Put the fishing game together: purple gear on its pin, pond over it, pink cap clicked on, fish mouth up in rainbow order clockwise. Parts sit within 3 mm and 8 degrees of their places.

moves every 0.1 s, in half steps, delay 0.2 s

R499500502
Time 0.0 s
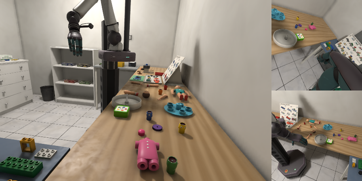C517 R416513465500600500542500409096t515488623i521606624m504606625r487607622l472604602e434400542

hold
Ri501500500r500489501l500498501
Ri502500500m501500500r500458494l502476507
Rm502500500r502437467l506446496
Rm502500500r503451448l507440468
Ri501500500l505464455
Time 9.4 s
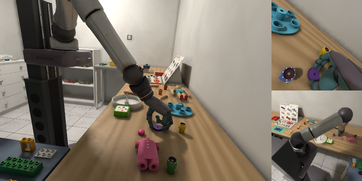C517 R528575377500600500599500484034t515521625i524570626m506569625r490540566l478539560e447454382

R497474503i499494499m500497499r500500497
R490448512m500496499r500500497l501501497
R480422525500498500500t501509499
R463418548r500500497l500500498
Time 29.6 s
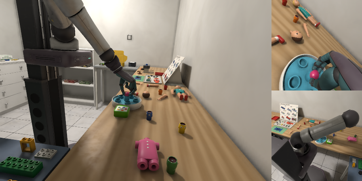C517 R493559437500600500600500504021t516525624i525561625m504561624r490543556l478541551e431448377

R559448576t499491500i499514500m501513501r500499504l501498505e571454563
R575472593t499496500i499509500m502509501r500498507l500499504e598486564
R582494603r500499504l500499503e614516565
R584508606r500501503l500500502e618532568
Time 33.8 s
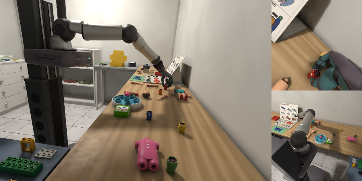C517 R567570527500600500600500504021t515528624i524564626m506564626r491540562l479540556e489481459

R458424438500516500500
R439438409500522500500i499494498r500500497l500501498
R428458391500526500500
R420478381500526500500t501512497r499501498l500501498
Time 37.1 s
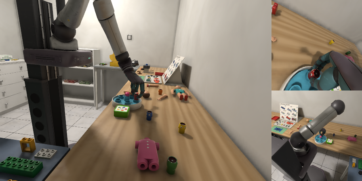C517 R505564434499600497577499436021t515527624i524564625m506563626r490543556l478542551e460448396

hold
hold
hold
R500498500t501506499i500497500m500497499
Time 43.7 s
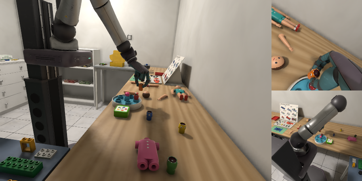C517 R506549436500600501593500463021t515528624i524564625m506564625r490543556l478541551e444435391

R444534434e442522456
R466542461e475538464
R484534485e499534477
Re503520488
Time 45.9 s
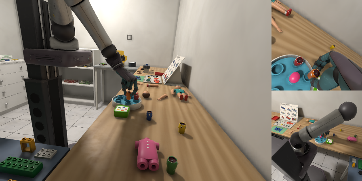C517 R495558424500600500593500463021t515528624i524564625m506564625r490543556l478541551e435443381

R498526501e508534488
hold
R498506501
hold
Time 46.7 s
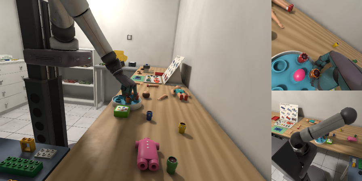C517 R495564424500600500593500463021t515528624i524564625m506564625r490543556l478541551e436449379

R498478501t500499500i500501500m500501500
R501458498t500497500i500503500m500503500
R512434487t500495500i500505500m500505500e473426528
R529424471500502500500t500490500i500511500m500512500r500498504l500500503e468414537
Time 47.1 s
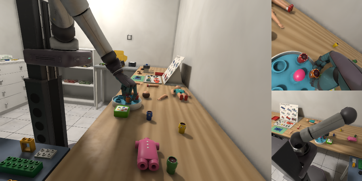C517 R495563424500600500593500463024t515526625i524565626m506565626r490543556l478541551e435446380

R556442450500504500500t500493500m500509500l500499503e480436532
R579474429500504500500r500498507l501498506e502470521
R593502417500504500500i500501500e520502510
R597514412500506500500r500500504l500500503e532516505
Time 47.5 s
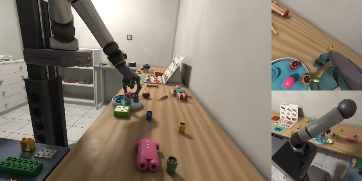C517 R501552418500600500592500461043t515518625i524576626m506576626r490541559l478541554e432435385

R597518412r500500502l500500502e541524504
R597518412500506500500r500500502e546526505
R597518410r500500502
R597520410499504498500
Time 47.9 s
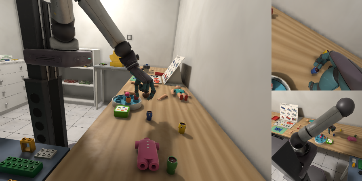C517 R517554403499600500591501459044t515517624i524576626m506576626r490540565l478539559e439438386

R597518412499504498500l500500501e560538516
R597518412499506498500e560546516
R594518415e554556508
R590516420499506498500e545570496
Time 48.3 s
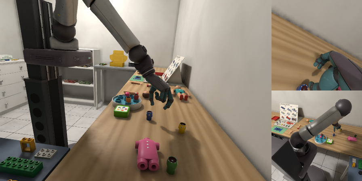C517 R536559386499600500590501456044t515517624i524576626m506576626r490540566l478539560e448444389

R574514432e530568490
R555510447
R532506468500502500500
hold
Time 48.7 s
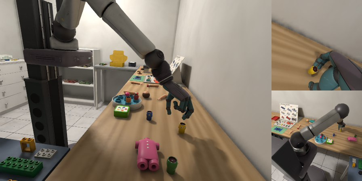C517 R550562374500600500589500454044t515517624i524576626m506576626r490540566l478539560e454455388

hold
hold
hold
R497516503t500506500i500494500m500494500
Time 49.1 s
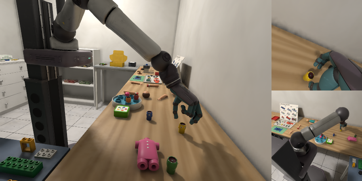C517 R552562372500600500588500453044t515517624i524576626m506576626r490540566l478539560e455457387

R497532503
R497544503t500505500i500494500m500494500
R499542502t500504500i500494500m500494500
R499528502t500504500i500494500m500494500
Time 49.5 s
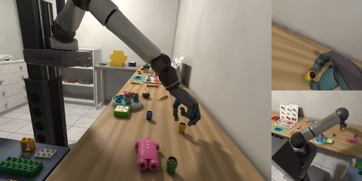C517 R552566372500600500588500453033t515522625i524570626m506570626r490540566l478539560e456460387

Rt500505500i500494500m500494500
Rt500505500i500494500m500494500
R498500501t500500499m500499500
Rt500505499i499497499m500498499r500500499l501500499
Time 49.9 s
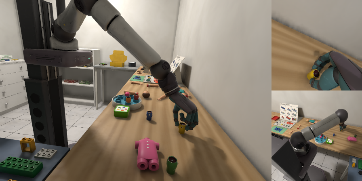C517 R552570372500600500588500453023t515526625i524564626m506564626r490540566l478539560e458462387

Rt501511497i499497498m500496497r500500497l501500498
R498500501t501511498m500496498l501500497
R496496501r500500497
R492480506t501509498i499496499r500500497l500500497
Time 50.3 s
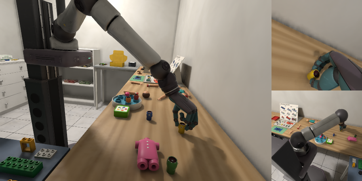C517 R552570372500600500588500453022t515526624i524563625m506563625r490540564l479539557e458462387

R482462513r500500497
R459448532500506500500r500500497l500500498
R435446552500512500500i499495499r500500497l501501498
R413454570500518500500l501501498e475402530
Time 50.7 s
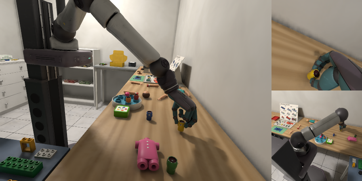C517 R548564375500600500588500452022t515527624i524563625m506564625r490540560l479540554e456456388

R401464581500520500500t501510498r500501498l500501498e467416521
R394472584500522500500t501511497i499494498m500495498e459432511
R394474586500522500500t501512497m500494498r499501498l500501498e460444507
R394476586500522500500l500501499e464450508
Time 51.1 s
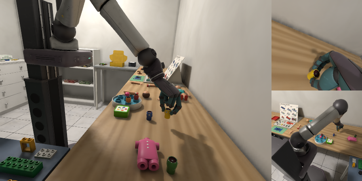C517 R532558388500600500582500442022t515527624i524563625m506564625r490541558l479541552e451441392

R394476586500522500500r500501499e469454512
R394476586500522500500r500502499e475458515
R394476586501522502500e480460519
R394476586501520502500e485462523
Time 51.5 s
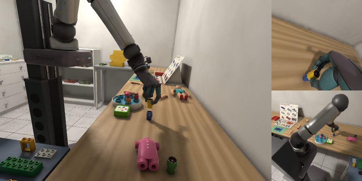C517 R514554402501600500573499432021t515527624i524563625m506563625r490543556l478542551e445433394

R394476586501520502500e490468526
R394478586500522500500
R394482586500522500500
R397494582499522502500
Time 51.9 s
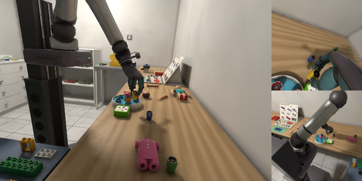C517 R496550417501600500564500423021t515527624i524563625m506563625r490543556l478542551e442427398

R407510575501520502500e541514518
R432530555501516502500e555540506
R457540533500512500500e556552495
R479534515
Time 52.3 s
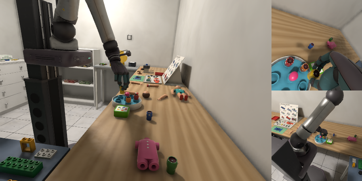C517 R483551428500600500556500417021t515527624i524563625m506563625r490543556l478542551e448428401

R490518505500504500500
hold
hold
hold
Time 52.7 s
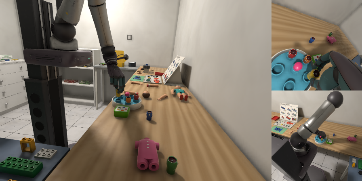C517 R481556430500600500553500415021t515527624i524563625m506563625r490543556l478542551e453433401

R500512500
R502526499
R500536500
R500538500
R498532499
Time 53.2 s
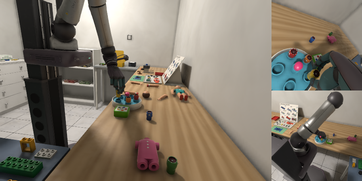C517 R481559430500600500553500415021t515527624i524563625m506563625r490543556l478542551e456437400

R498526499
R498516499
hold
hold
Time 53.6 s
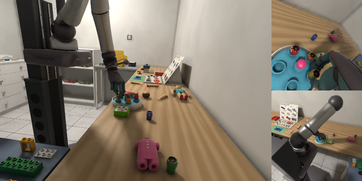C517 R481564430500600500553500415021t515527624i524563625m506563625r490543556l478542551e459442400

hold
Rt500509498i500496499m500496498
R498494499t500503500i500499500m500499500
R498476499t500499500i500501500m500501500
R502458494t500497500i499503500m500503500e466456501
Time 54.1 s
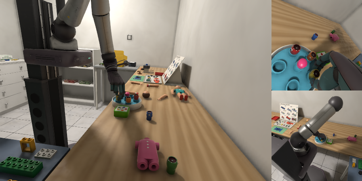C517 R481564430500600500553500415022t515527624i524563625m507564625r490543556l478542551e459442400

R511442470500504500500t500495500i500505500m500505500e440434497
R525440443500508500500t500489500i500513500m500512500r500498504l500499501e423428492
R539456409500512500500t500494500i500510500m500510500r500499504l501498505e423442484
R549478389500512500500r500498507l500499504e436468477
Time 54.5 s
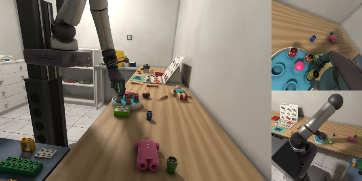C517 R482557427500600500552500415031t515522625i524568626m507568626r490543556l478542551e451433400

R554496378500512500500l500499502e454492472
R556504375500514500500r500501503l500500502e467504471
R556506375500514500500r500500502e477512472
R556506375500514500500r500500502e485518475
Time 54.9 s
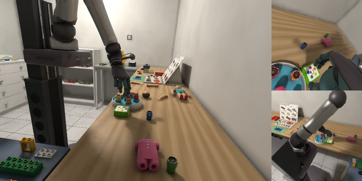C517 R491554409500600500546500411044t515517624i524576626m507577626r490540563l478540555e442429395

R556506375498514499500l500500502e491522474
R556506375499514498500r500500501
R557506377499514498500
R555506376501514498500
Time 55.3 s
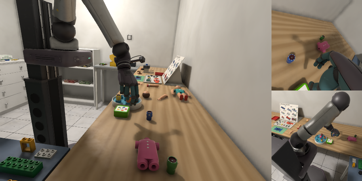C517 R500555388499600500539501408044t515517624i524576626m507577626r490541565l478540558e440432391

R555504376500514500500l501499501
R555504376500514500500e512550472
R557504377498514499500e515558471
R557506377498514499500
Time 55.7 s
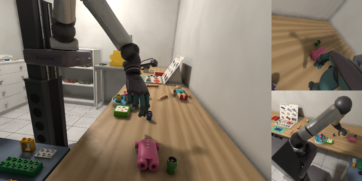C517 R510556366500600501531501405044t515517624i524576626m507577626r490541566l479539559e441439387

R557506377498514499500
R556506379499514498500
R553506382499514498500
R549508389499512498500
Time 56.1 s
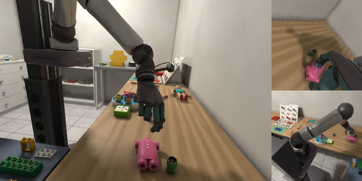C517 R520558345499600501523501403044t515517624i524576626m507577626r490541566l479539559e445450383

R539516411498510499500
R528522439498508499500
R513518468
hold
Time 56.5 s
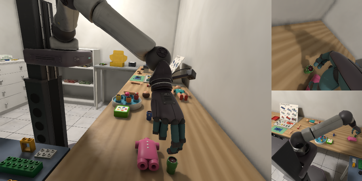C517 R528560327500600501516501401044t515517624i524576626m507577626r490541566l479539559e450464381

hold
hold
hold
hold
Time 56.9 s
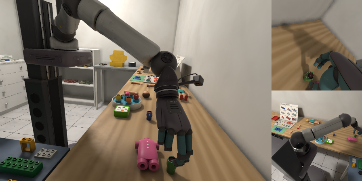C517 R530562324500600500515500401044t515517624i524576626m507577626r490541566l479539559e451467381

hold
R499496502
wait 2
R499516504t500505500i500495500m500495500
R499534504
R499546504t500505500i500495500m500494500
R498542501t500504500i500494500m500494500
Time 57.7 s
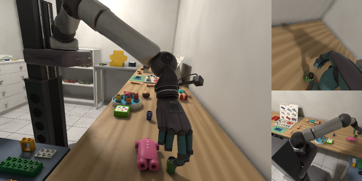C517 R530565324500600500515500401036t515521624i524572626m507572626r490541566l479539559e451468381

R498526499t500504500i500494500m500494500
Rt500504500i500494500m500494500
R499502502t500505500i500494500m500494500
Rt500505500i500494500m500494500
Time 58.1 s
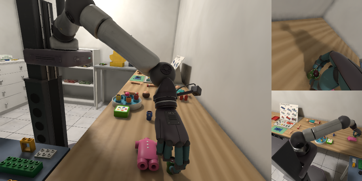C517 R530570324500600500515500401025t515525625i524565626m507566626r490541566l479539559e453472381

Rt500502499i500498499m500499499
Rt501507498i499498499m500498498r500500499l500500499
Rt501512497i499496499m499496498r500500497l500500497
R499494502t501513497i499495498m499495498
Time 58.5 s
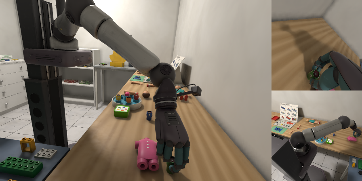C517 R530570324500600500515500401022t515526624i524563626m507564625r490541565l479539559e453472381

R498474501i499494498m500494498r500500497l501501497
R497450503500498500500i499493498r500500497
R495416509500488500500l501501498
R489396522500476500500r500500497l500500498
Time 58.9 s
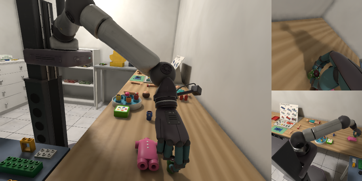C517 R530567324500600500515500401021t515527624i524563625m507564625r490541562l479540555e452470381

R478404552500466500500
R464430587500462500500i499494498r500501497l500500498
R454462616500460500500
R448482628500460500500
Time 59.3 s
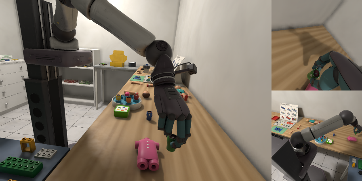C517 R527552331500600500531500405021t515527624i524563625m507564625r491541559l479540553e443454380

R447492632502460501500r499501498l500501499e453426518
R447496632502460501500e458436517
R447496632502458501500e459444517
R447496632502458501500e464450517
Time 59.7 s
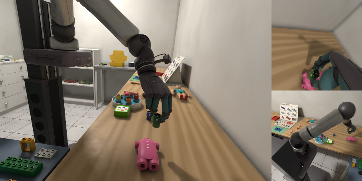C517 R519550353500600499552499415021t515527624i524563625m507563625r490542556l479541551e435439383

R447496632502458501500e464458515
R447494632502460501500e466466511
R447494632500460500500e466472509
R447496630500460500500e469478506
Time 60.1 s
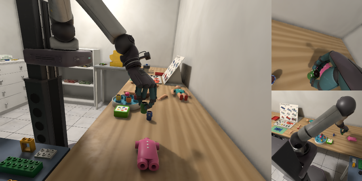C517 R509549378500600500573500432021t515527624i524563625m507563625r490542556l478541551e429431386

R447496630500460500500e474484505
R447496630502460501500e479488502
R447494630502460501500e483492501
R447494630502460501500e490496499
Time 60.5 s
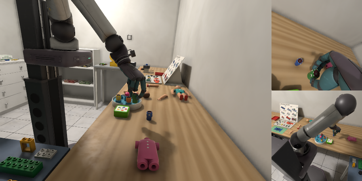C517 R501548397500600500586500449021t515527624i524563625m507563625r490542556l478541551e424428387

R447496630500458500500e498500499
R447496630500458500500e506502502
R447496630500458500500e516504503
R448498628502460501500e527510502
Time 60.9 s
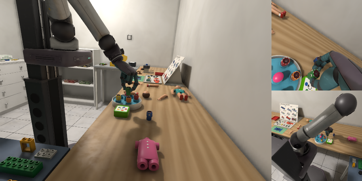C517 R493547419500600500596500471021t515527624i524563625m507563625r490542556l478541551e423428387

R452510621502462501500e544530492
R458526609502464501500e557552483
R470542575500470500500e555568475
R482550541500476500500e541570473
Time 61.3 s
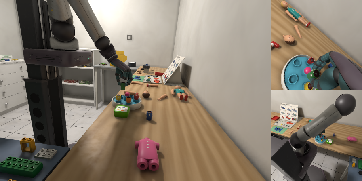C517 R485549440500600500600500493021t515527624i524563625m507563625r490542556l478541551e430432386

R491538516e523550480
Re508526488
R498506501500498500500
hold
